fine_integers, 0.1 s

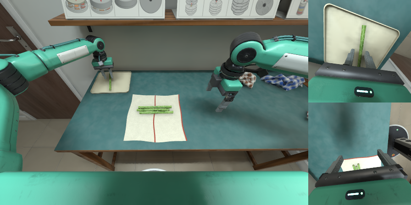R 446 -258 945, 0 0 -100, -100 -1 0, 110. L 732 303 844, 1 -1 -100, -18 98 -1, 33. Base. Head 0 50. Camera 132 0 1294, 64 0 -77, 0 -100 0
44591,-25793,94465,-22343,22040,-39,11000,73219,30307,84444,-2799,31216,-166,3277,0,0,0,-16,8739

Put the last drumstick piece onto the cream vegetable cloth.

44567,-25778,94463,-22345,22040,-43,11000,74517,31290,83040,-3741,31037,-170,3277,10,7,1,-16,8713
